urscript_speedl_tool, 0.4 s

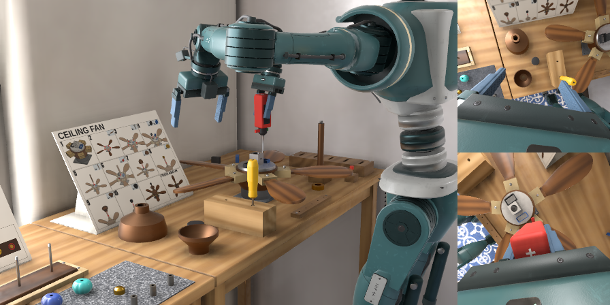R 103 323 1883, -22 97 -14, -58 -1 82, 42. L -80 255 1425, -18 94 30, 86 0 51, 110. Base. Camera 1358, 0 23 97, 100 1 0

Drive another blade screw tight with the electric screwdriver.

speedl(in_tool([0.000, 0.000, 0.000, 0.00, 0.00, 0.00]), a=5) # right
rq_move(181) # right
speedl(in_tool([0.000, 0.000, 0.000, 0.00, 0.00, 0.00]), a=5) # left
rq_move(0) # left
set_base([0.000, 0.000, 0.000])
